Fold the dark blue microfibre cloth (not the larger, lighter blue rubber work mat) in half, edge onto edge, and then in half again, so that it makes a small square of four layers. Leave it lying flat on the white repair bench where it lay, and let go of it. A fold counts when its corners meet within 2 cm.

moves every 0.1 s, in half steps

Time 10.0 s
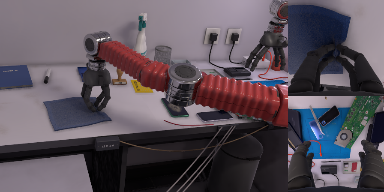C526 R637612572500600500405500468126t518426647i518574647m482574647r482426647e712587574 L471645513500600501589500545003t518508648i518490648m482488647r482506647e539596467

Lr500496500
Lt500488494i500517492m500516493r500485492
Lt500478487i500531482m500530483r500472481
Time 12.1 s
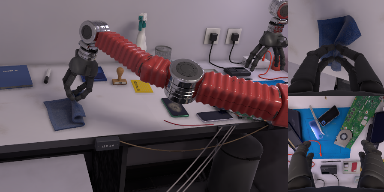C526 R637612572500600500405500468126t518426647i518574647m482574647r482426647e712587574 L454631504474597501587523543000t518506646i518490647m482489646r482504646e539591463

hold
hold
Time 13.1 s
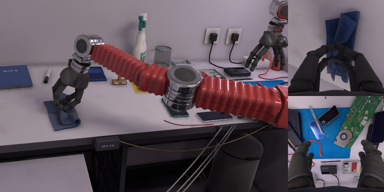C526 R637612572500600500405500468126t518426647i518574647m482574647r482426647e712587574 L444640500463593502585533540000t518506646i518490647m482489646r482505646e538595460

L497502497
hold
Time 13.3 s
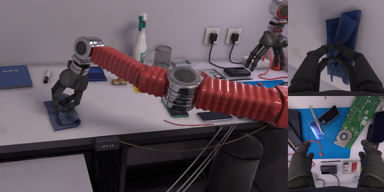C526 R637612572500600500405500468126t518426647i518574647m482574647r482426647e712587574 L444641500462593503585534540000t518506646i518490647m482489646r482505646e538595460

hold
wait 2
L501496498
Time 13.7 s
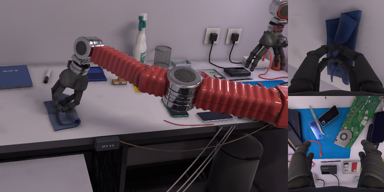C526 R637612572500600500405500468126t518426647i518574647m482574647r482426647e712587574 L444641500462593503585534540000t518506646i518490647m482489646r482505646e538595460

L501494496
hold
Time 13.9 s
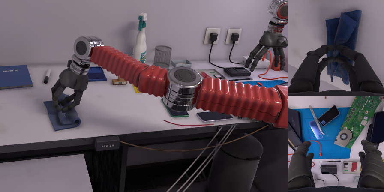C526 R637612572500600500405500468126t518426647i518574647m482574647r482426647e712587574 L444640500462593503585534540000t518506646i518490647m482489646r482505646e538595459

hold
hold
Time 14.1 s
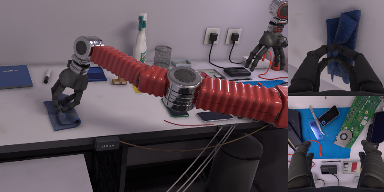C526 R637612572500600500405500468126t518426647i518574647m482574647r482426647e712587574 L444640500462593503585534540000t518506646i518490647m482489646r482505646e538595459

L502496500t500473483i500539474m500538476
L502494500t500482489i500529483m500528484r500475483
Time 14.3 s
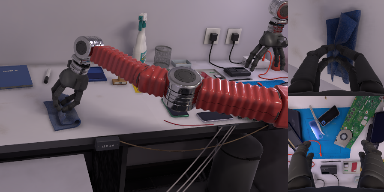C526 R637612572500600500405500468126t518426647i518574647m482574647r482426647e712587574 L444640500462593503585534540000t518506646i518490647m482489646r482505646e538595459

L500492498t500500497i500507495m500507496r500498496
L500490498t500514500i500490500m500491500r500515500
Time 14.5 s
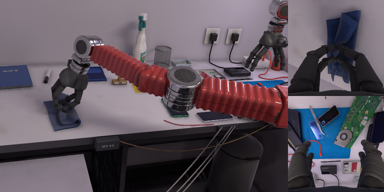C526 R637612572500600500405500468126t518426647i518574647m482574647r482426647e712587574 L444640500462593503585534540001t518508646i518491646m482489646r482506646e538595459

L502486500t500515500i500487500m500488500r500517500
L502480500t500515501i500484501m500486502r500518501
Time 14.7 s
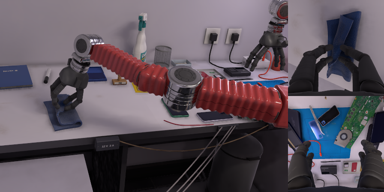C526 R637612572500600500405500468126t518426647i518574647m482574647r482426647e712587574 L444638500462593503585534540022t518520646i518482646m482482646r482518646e538595459

L500462498t500506501i500492501m500493501r500508501
L499446496502496500500t500501500i500498500m500498500r500502500
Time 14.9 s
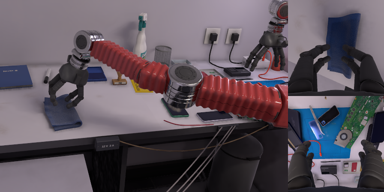C526 R637612572500600500405500468126t518426647i518574647m482574647r482426647e712587574 L444634500462593503585534540031t518524647i518477647m482477647r482524647e538593460

L504454489508476498500t500498500m500501500
L506472480516454498500
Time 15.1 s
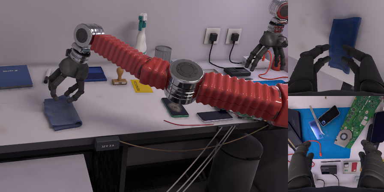C526 R637612572500600500405500468126t518426647i518574647m482574647r482426647e712587574 L444630498463593502580531551029t518522646i518477646m482478646r482523646e538591462

L506488472520440499500i500501500r500499500
L507492470523436501500
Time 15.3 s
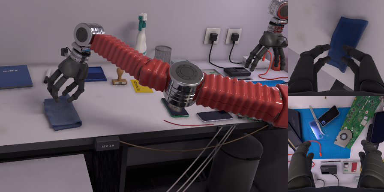C526 R637612572500600500405500468126t518426647i518574647m482574647r482426647e712587574 L445629496462593501567527570028t518522646i518478646m482478646r482523646e538591458

L511494469523436503500
L513496468522436507500
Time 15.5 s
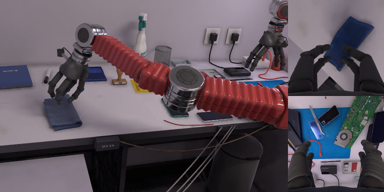C526 R637613572500600500405500468126t518426647i518574647m482574647r482426647e712587574 L446629492461592500548521585028t518522646i518478646m482478646r482522646e538592453

L513496466521434510500
L515494468519436512500
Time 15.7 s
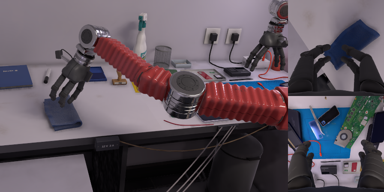C526 R637612572500600500405500468126t518426647i518574647m482574647r482426647e712587574 L447629489458590496527516595028t518522646i518478646m482478646r482522646e538594447

L517496469518436514500
L517496469516436517500
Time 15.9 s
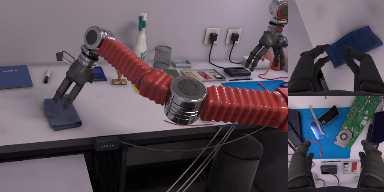C526 R637612572500600500405500468126t518426647i518574647m482574647r482426647e712587574 L449628486454588492503511599028t518522646i518478646m482478646r482522646e538595442

L517496469514436517500
L520496471513438520500
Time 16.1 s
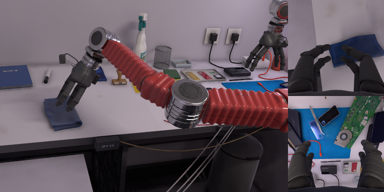C526 R637612572500600500405500468126t518426647i518574647m482574647r482426647e712587574 L451628483451586485480506598028t518522646i518478646m482478646r482522646e539596438

L517496476508446519500
L514496480503458514500
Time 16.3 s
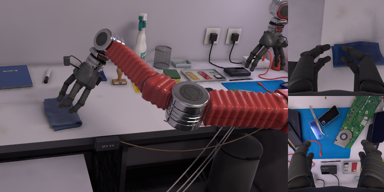C526 R637612572500600500405500468126t518426647i518574647m482574647r482426647e712587574 L452628480448583478462501593028t518522646i518478646m482478646r482522646e539596436

L508498490502476508500
L503498497
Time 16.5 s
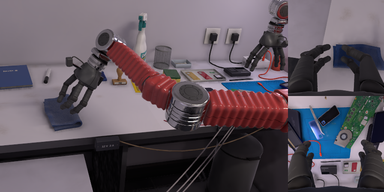C526 R637613572500600500405500468126t518426647i518574647m482574647r482426647e712587574 L453628479448581475456500590028t518522646i518478646m482478646r482522646e539596436

L501496498500498500500
hold
